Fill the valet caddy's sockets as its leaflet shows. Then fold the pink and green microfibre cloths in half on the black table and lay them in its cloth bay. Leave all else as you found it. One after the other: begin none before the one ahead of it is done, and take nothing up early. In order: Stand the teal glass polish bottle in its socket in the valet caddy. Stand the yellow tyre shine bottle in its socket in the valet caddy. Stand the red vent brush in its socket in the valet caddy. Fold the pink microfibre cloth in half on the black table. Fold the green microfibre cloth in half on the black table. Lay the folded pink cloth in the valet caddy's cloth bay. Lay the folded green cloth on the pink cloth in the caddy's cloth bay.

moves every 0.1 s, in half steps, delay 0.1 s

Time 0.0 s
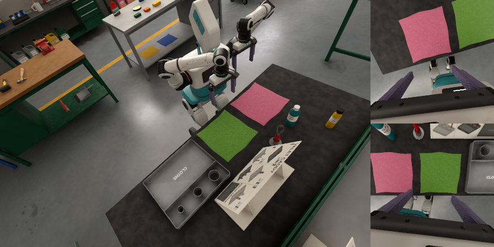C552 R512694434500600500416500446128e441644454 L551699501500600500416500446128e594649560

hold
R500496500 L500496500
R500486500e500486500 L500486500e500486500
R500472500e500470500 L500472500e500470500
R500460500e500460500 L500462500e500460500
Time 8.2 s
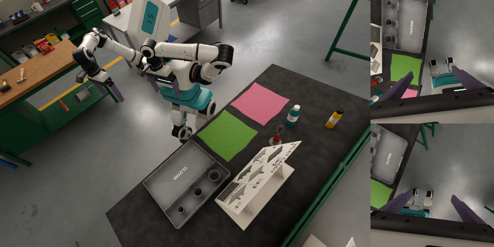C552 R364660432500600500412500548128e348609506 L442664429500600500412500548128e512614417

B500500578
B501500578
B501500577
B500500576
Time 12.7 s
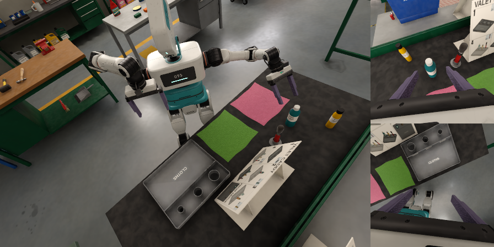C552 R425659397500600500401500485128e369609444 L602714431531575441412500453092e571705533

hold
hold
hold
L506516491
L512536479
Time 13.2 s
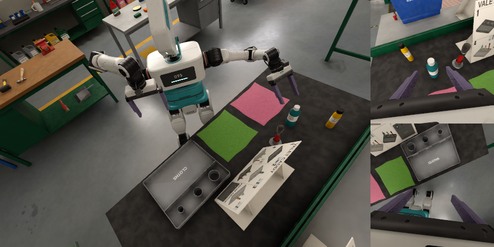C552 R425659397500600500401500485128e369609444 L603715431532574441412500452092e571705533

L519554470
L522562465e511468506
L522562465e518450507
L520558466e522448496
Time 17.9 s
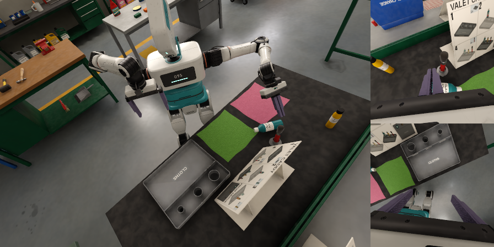C552 R425659397500600500401500485128e369610444 L587720408524575438407500464003e582682523

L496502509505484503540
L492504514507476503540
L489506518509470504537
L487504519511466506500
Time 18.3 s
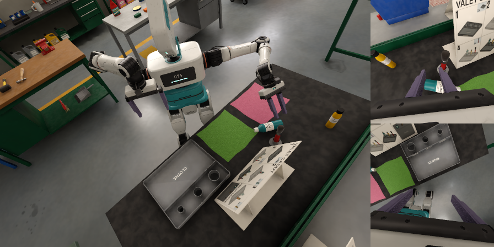C552 R425659397500600500401500485128e369610444 L586720410529577443411500454043e583681520

L487504519512464508500
L488506521510466508500
L488506521508466509500
L486504521508466509500
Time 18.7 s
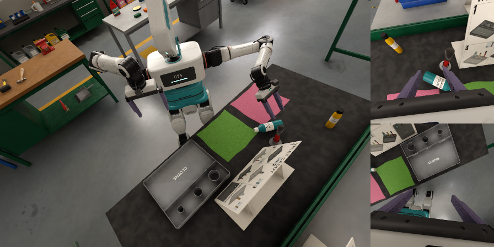C552 R425660397500600500401500485128e369610444 L583721415539583460429500430074e585674510

L486504521508464511500
L483504519508464511500
L483504519508466511500
L483506519506466511500
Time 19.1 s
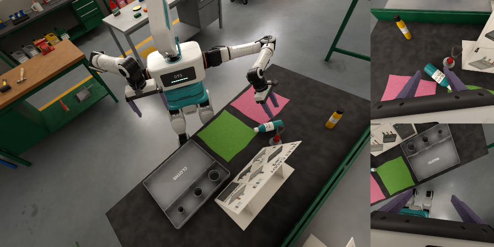C552 R425659397500600500401500485128e369610444 L579722419541588476451500413074e585669501

L483506519504466511500
L485504519504466511500
L483504519504466511500
L483504517502466512500e497484486
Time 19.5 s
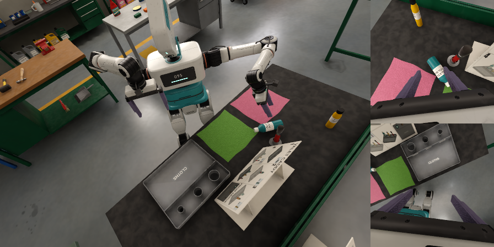C552 R425659397500600500401500485128e369610444 L576723423539592489472500404074e585668497

L485504515500466512500
L484504513500464512500
L484506513500464512500
L486504513500466512500
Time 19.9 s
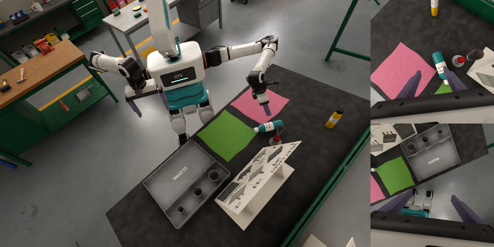C552 R425659397500600500401500485128e369610444 L572724427531595501503500400074e585665494

L486504513498466513500
L486504511496466511500
L485504509496466511500
L487504507496466511500
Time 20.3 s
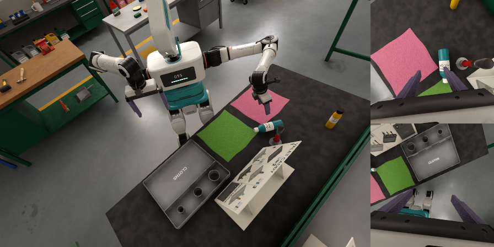C552 R425659397500600500401500485128e369610444 L569725430522597505526499403074e585665494

L489504506496466511500
L489504506496466511500
L489504506494466509500
L491506504494464509500
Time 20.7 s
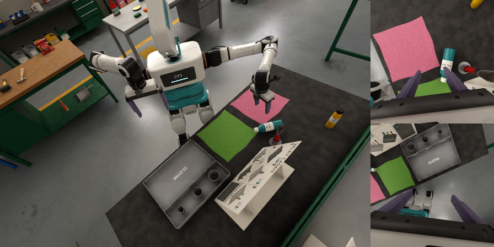C552 R425659397500600500401500485128e369610444 L566726431511599507554500416074e585667497

L490506502494464509500
L492504501491466508500
L494504501491466508500
L494504499491466508500
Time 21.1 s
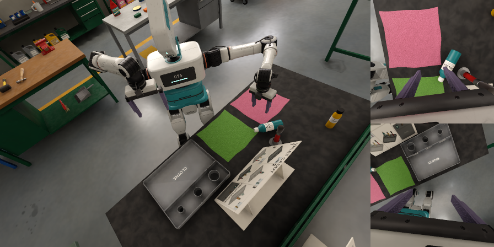C552 R425660397500600500401500485128e369610444 L564727432504600503574499433074e585669501

L494504499491466506500
L495504497491466506500
L497504496491466506500
L497504496489464504500
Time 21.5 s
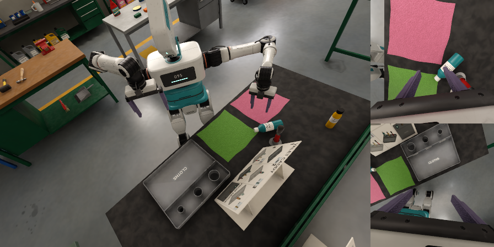C552 R425659397500600500401500485128e369610444 L563728431499600496590500456074e585672506

L499506496488464502500
L499506494490466502500
L499504494491466504500
L502504491488466502500
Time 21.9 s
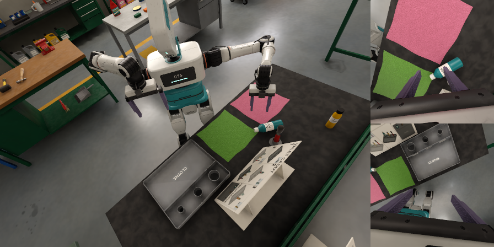C552 R425659397500600500401500485128e369610444 L563729430499599488598499482074e585674510

L503504493490466500500
L503504493490464500500
L504504491490464500500
L506506491489466498500
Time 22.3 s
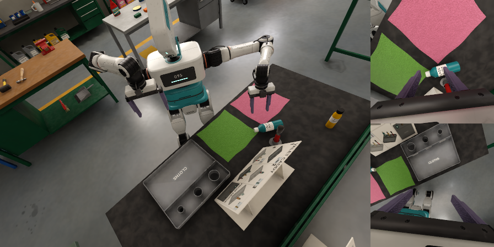C552 R425659397500600500401500485128e369610444 L563730429503598480600499509074e584675513

L508506490489466498500
L508504490489466498500
L508504490489464496500
L508506490491464496500
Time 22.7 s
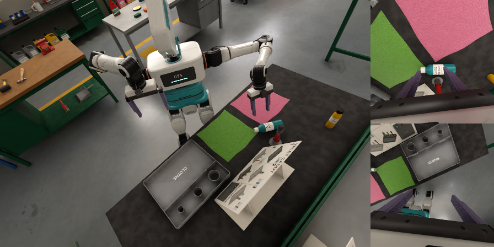C552 R425659397500600500401500485128e369610444 L565731427509596474595499532074e584675514

L510506490491466496500
L512504488491466494500
L512504488493464493500
L510506490493464493500
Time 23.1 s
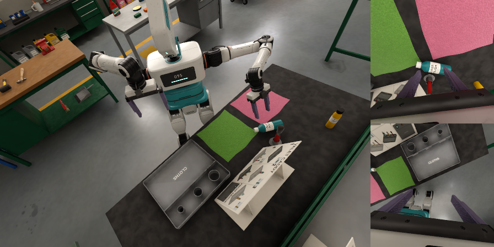C552 R425659397500600500401500485128e369610444 L568732424522593472580499560074e585674510

L512506490493464493500
L514504489493464493500
Re500500500 L514504489493466493500e501482461
L514506489494466491500
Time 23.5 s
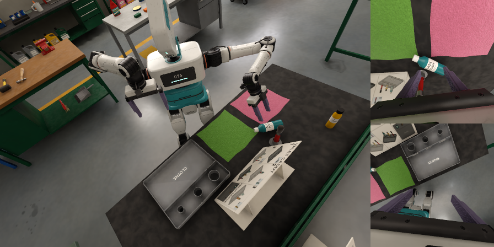C552 R425659397500600500401500485128e369610444 L570733422533591474563499577074e585672504

L514502489494464491500
L513506491497464493500
L512506490496464491500
L513506491496464491500
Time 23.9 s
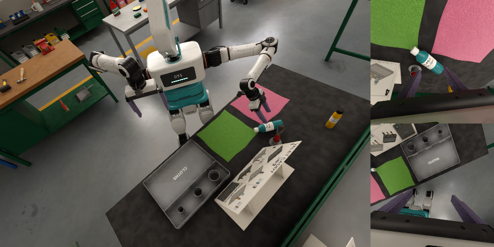C552 R425659397500600500401500485128e369610444 L573734419545587481540499592074e585668494

L513504491498466490500
L513504491498466490500
L513506491498464490500
L511506494500464490500
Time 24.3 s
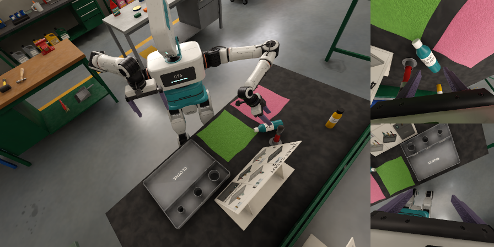C552 R425659397500600500401500485128e369609444 L576735417556583493514499599074e582665481

L511504494500468490500
L507502495500474492500
L506502497499482496500
L502502498500490498500
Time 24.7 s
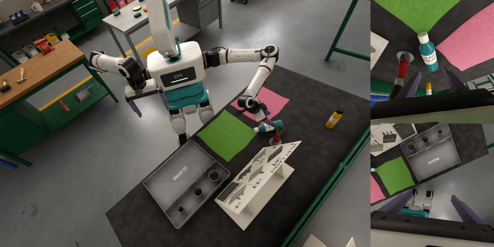C552 R425659397500600500401500485128e369610444 L578736416562578509487499599074e578665469

hold
L500500500
hold
hold
L500518500e497498494
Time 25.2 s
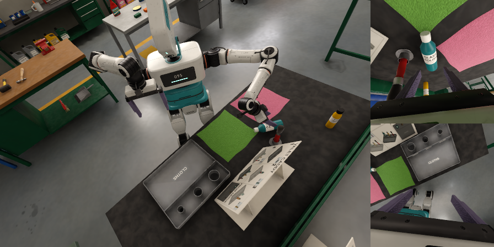C552 R425659397500600500401500485128e369610444 L579737416562578511484499599074e578665469

L502538500
L502552500
L500560500
L500556500
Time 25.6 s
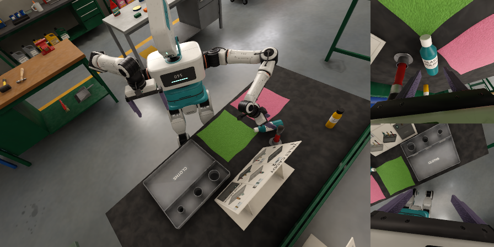C552 R425659397500600500401500485128e369610444 L579746416562578511484499599074e577668466

L500548500
L500538500
L500528500
L500514500
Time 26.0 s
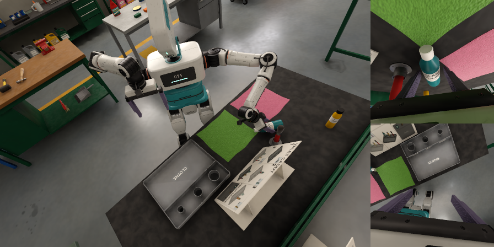C552 R425659397500600500401500485128e369610444 L579755416562578511484499599074e576671464

hold
L500500500
hold
L500500500500500500491
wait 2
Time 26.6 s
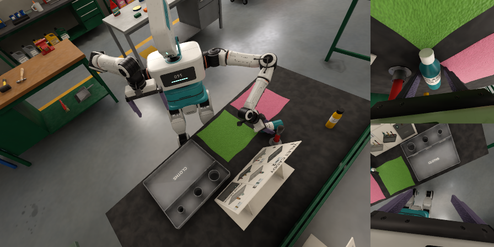C552 R425659397500600500401500485128e369610444 L579757416562578511485499599074e576671464

hold
L500500500500500500491
hold
L500500500500500500491
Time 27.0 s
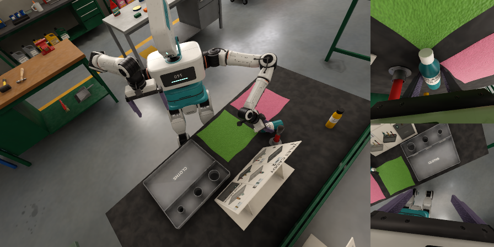C552 R425659397500600500401500485128e369610444 L579757416562578511485499599056e576671464

hold
L500500502500500500491
hold
L500500500500500500491
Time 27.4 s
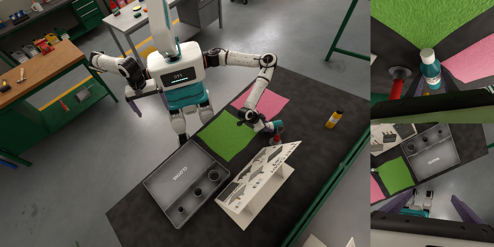C552 R425660397500600500401500485128e369610444 L579756416562578510485499599050e576671464

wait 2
L490480512
L477456527
L464432535498502500500e511474526
L456420537500506502500e509470525
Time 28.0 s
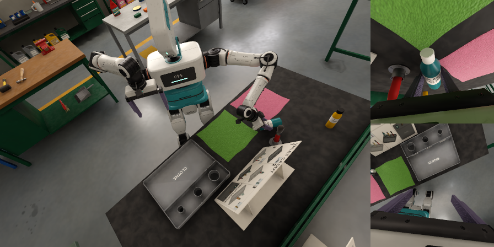C552 R425659397500600500401500485128e370610444 L575750420562578510485499599049e578668468

L452420527501516506500e510470529
L454430515501526508500
L461450499500530510500
L469470486500532512500
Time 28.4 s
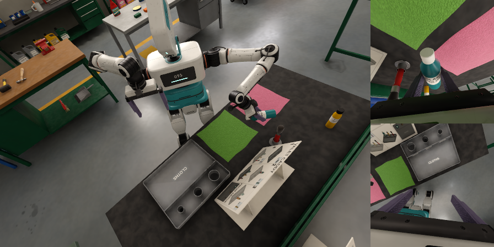C552 R425659397500600500401500485128e369609444 L566736425559581502497499600049e580664473

L474482479502534512500
L475486474502534512500
L477488474502534512500
L477488476504534511500
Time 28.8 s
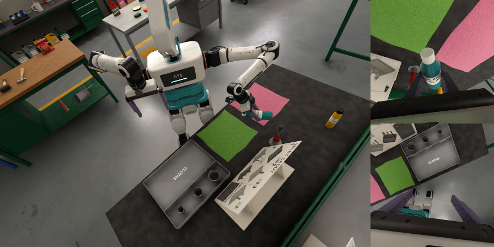C552 R425660397500600500401500485128e369609444 L560731421550586489523499597049e581663478

L477488476504534511500
L477488476504534511500
L475488478506534511500
L477490478506534509500
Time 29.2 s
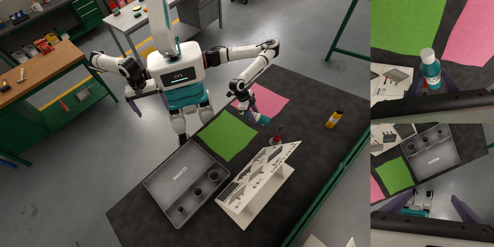C552 R425659397500600500401500485128e369609444 L554728415536591480551499586049e582663482

L477488478506534509500e498494502
L476488480508534509500e498490498
L475488478508534509500e497490494
L476488480508534509500
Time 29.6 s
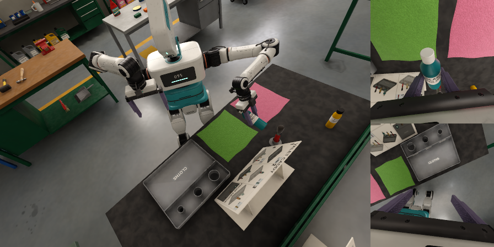C552 R425659397500600500401500485128e369609444 L549726410524595478572499570049e582661482

L478488480509534506500
L478488480509534506500
L476488482509534506500
L478486482509534506500
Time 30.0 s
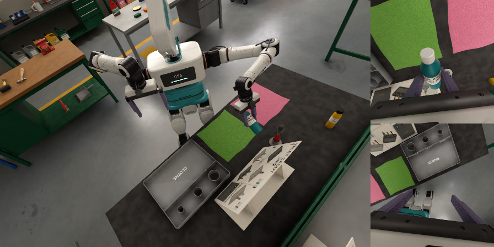C552 R425660397500600500401500485128e369609444 L544724405512597480587499549049e581660478

L478488482511534504500
L478490482511532504500
L478490482511532502500
L478488482511534502500
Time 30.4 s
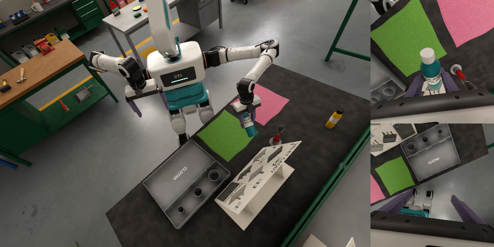C552 R425660397500600500401500485128e369609444 L540722402505599486596499528049e579659473

L478490482513534502500
L479490484513534502500
L478490482512534500500e474484460
L480490481512534498500
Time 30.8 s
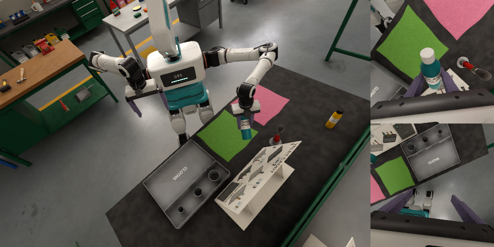C552 R425660397500600500401500485128e369609444 L534720397500600496600500498049e573656463

L480492481512534498500
L480494481512534498500
L480492481511534496500
L480492481511534496500
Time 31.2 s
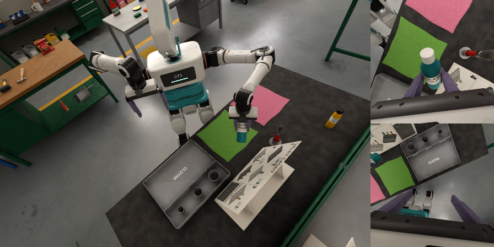C552 R425660397500600500401500485128e369609444 L530718393502600505596499472049e565654453

L480494481511532496500
L482496479511532494500
L482496479509534492500
L482496479509534492500
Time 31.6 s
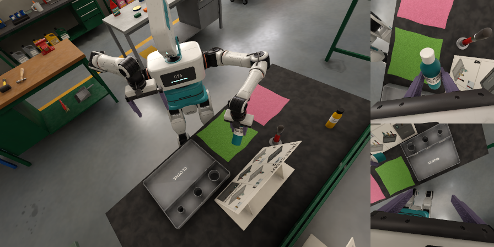C552 R425659397500600500401500485128e369609444 L526718389507599513587500451049e558654446

L482496479509534492500
L481496477511534492500
L481496477508532490500
L479496477506532491500
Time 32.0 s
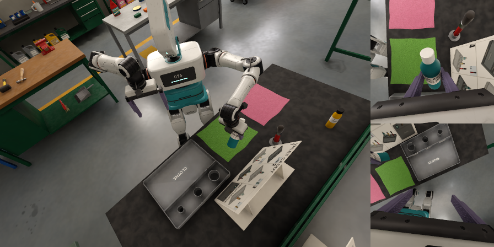C552 R425659397500600500401500485128e369609444 L521717384519597517569500427049e545653436

L479498477508534490500
L481498475508534488500e445494476
L481500473506534487500e444484482
L481498473504534489500e448484485
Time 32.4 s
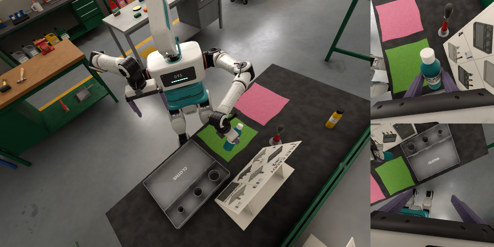C552 R425660397500600500401500485128e369610444 L518717379529594517550500414049e536653432

L481498473504534489500e450492485
L480500471504534487500
L478500472502532487500
L478502472502532487500
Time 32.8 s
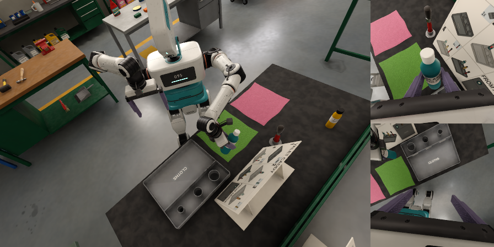C552 R425660397500600500401500485128e370610444 L513717372543590510523500403049e523651428

L478502472501534485500
L478502470499534486500
L478502470500534488500
L476502470500534488500
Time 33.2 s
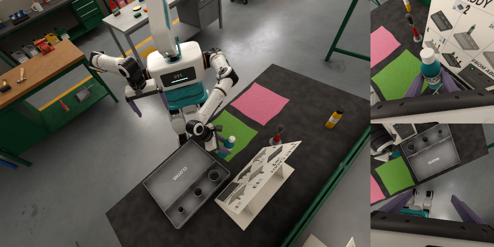C552 R425660397500600500401500485128e370610444 L508718366553585500500499400049e517652427

L476502468497534486500
L475504466497532486500
L476504468495532487500
L473504466495534487500
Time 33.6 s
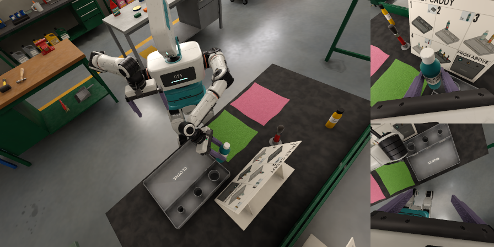C552 R425660397500600500401500485128e369610444 L502719358560578482472500404049e510653426

L473504466493534487500
L471506467494534489500e498506498
L471506467494534489500
L471508467492532489500
